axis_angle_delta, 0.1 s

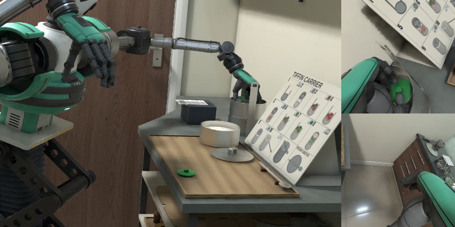R 327 -335 311, -1 0 -100, 98 -18 -1, 96, tips 15 -12 123, 21 106 124, 4 106 125, -13 107 122, -28 104 102. L 547 562 103, 0 -13 -99, -99 12 -1, 11, tips 17 -29 106, 17 -65 108, 7 -43 69, -10 -41 60, -22 -41 54. Base. Camera 838 -1458 535, -26 94 -23, 95 29 8

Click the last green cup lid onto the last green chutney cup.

right position: 0.0 0.0 0.0; index: 0.0 0.0 0.0; ring: 0.0 0.0 0.0
left position: -0.7 0.0 2.5; rotation: 0.04 -0.95 0.31 0.1; gripper: 1.3; thumb: 0.0 0.2 0.0; index: 0.0 0.0 0.0; middle: 0.0 0.0 0.5; ring: 0.0 0.1 0.2; little: 0.1 0.2 0.4
